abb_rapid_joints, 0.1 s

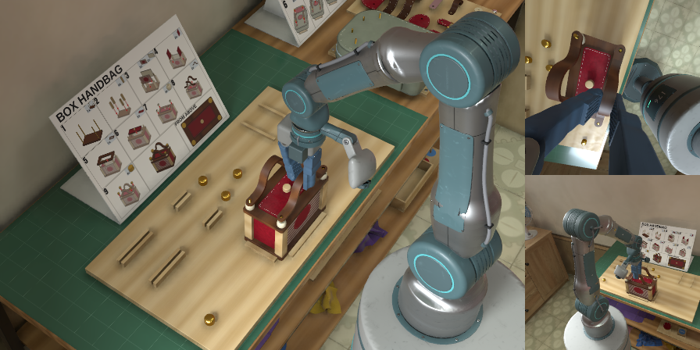R joints 0 4 133 -1 44 -98, 378 -2 206, -2 -1 -100, -99 -16 3, 17. Torso joints 176. Camera -260 774 1404, 45 -46 -76, -71 -70 0
MoveAbsJ [-0.2,3.9,133.1,-1.0,44.2,-98.4], vmax, fine, tool0;
g_MoveTo 17.2;
Set_torso [175.8];

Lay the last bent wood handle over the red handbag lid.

MoveAbsJ [-0.2,4.6,133.6,-1.0,43.1,-98.3], vmax, fine, tool0;
g_MoveTo 0.2;
